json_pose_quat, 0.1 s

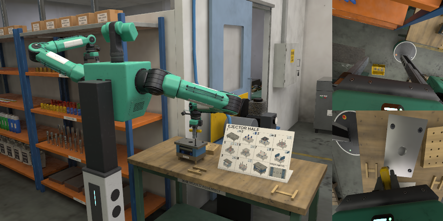R 489 -225 198, 0 6 -100, 98 20 1, 15. L 301 504 643, 0 0 -100, 0 -100 0, 110. Base. Camera -1069 -1122 773, 79 57 -22, 58 -82 -4
{"right": {"position": [0.489, -0.225, 0.198], "rotation": [0.019, -0.631, -0.775, -0.021], "gripper": 0.015}, "left": {"position": [0.301, 0.504, 0.643], "rotation": [0.001, 1.000, 0.000, -0.001], "gripper": 0.110}, "base": [0.000, 0.000, 0.000]}

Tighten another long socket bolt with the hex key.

{"right": {"position": [0.491, -0.225, 0.197], "rotation": [0.012, -0.802, -0.596, -0.029], "gripper": 0.000}, "left": {"position": [0.301, 0.504, 0.642]}}
